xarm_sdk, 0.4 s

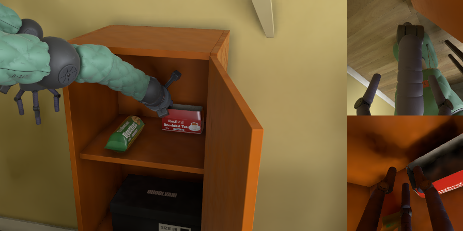R 741 -408 92, 88 4 -47, 2 -100 -4, 34. L 486 -95 112, 0 0 -100, 0 -100 0, 102. Camera -387 -696 521, 90 20 -38, 22 -97 1
right.set_servo_cartesian([740.9, -408.0, 91.9, -175.6, -61.6, -2.7])
right.set_gripper_position(280)
left.set_servo_cartesian([485.8, -94.7, 111.6, -179.9, 0.1, 0.0])
left.set_gripper_position(850)

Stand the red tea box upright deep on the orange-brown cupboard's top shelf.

right.set_servo_cartesian([753.6, -407.4, 74.5, -175.8, -61.8, -2.6])
left.set_servo_cartesian([485.7, -94.7, 111.6, -179.9, 0.1, 0.0])
